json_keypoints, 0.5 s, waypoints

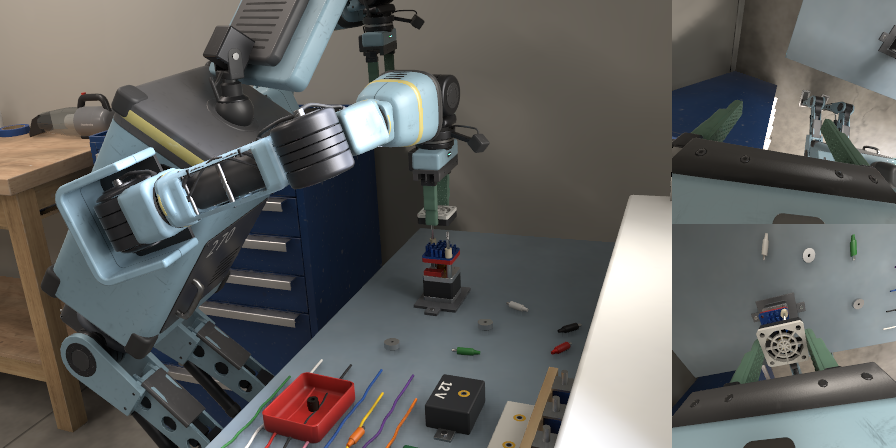R 507 37 177, -1 0 -100, -10 -100 0, 55. L 309 417 342, 0 0 -100, 0 -100 0, 110. Base. Camera 783 -1174 599, -34 88 -33, 94 33 -9
{"right": {"points": [508.3, 37.4, 296.8, 511.1, 74.7, 176.7, 503.8, -0.2, 176.9]}, "left": {"points": [308.6, 416.8, 461.8, 308.7, 352.0, 341.7, 308.6, 482.0, 341.9]}, "base": [0.0, 0.0, 0.000]}

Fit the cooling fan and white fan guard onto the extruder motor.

{"right": {"points": [508.3, 53.0, 281.5, 511.4, 88.1, 161.6, 504.5, 18.8, 161.4]}, "left": {"points": [308.5, 416.5, 462.0, 308.7, 351.6, 341.9, 308.6, 481.6, 342.1]}, "base": [0.0, -0.1, 0.000]}
